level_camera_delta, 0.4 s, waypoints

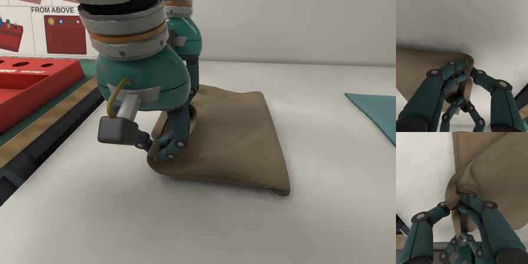R -42 186 300, -3 99 -14, 100 1 -10, 1, tips 0 -20 144, 12 -1 145, -12 -2 146. L -51 185 185, 2 99 16, -100 1 9, 0, tips 0 18 144, 12 1 145, -12 4 143. Base. Head 6 40. Camera 1039, 0 64 76, 100 0 0

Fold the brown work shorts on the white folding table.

R488503502500500500499t500508497i500495497m500492496 L488502501500500500500t500478490i500517490m500513493 B500500500
